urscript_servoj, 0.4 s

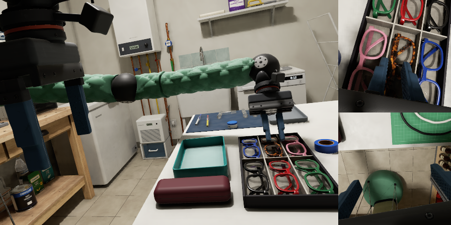R joints 101 61 -89 116 -81 97 -124, 679 -313 214, 0 0 -100, 0 -100 0, 110. L joints 79 14 -70 42 104 -83 105, 1052 31 46, -10 -57 -82, -98 17 0, 22. Torso joints 614. Camera 845 -604 293, -9 97 -21, 98 6 -16
servoj([1.7612, 1.0689, -1.5467, 2.0326, -1.4118, 1.6965, -2.1671]) # right
rq_move(0) # right
servoj([1.3749, 0.2401, -1.2184, 0.7334, 1.8075, -1.4518, 1.8241]) # left
rq_move(204) # left
set_torso([0.614])

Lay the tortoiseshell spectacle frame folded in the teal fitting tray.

servoj([1.3694, 0.2373, -1.2174, 0.7286, 1.8037, -1.4473, 1.8189]) # left
